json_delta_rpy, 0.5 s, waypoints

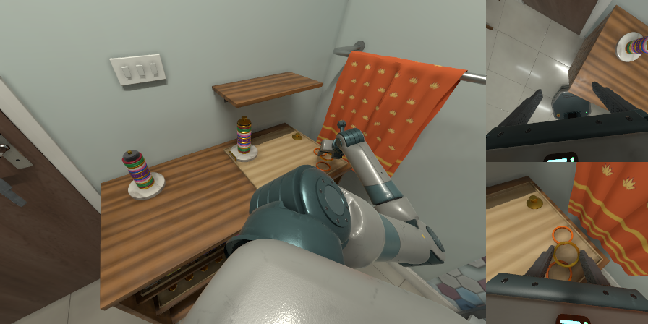R -28 -873 53, 10 -64 -77, -99 -16 1, 65. L 601 -26 305, 0 0 -100, 0 -100 0, 128. Base. Head -66 41. Camera 86 -80 604, 30 -69 -66, -92 -40 0

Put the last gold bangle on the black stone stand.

{"right": {"position": {"x": 190.8, "y": 96.5, "z": 24.2}, "rotation": {"roll": 0.1, "pitch": -0.3, "yaw": 29.9}, "grip": 0.47}, "left": {"position": {"x": -0.1, "y": -0.3, "z": 0.4}}}
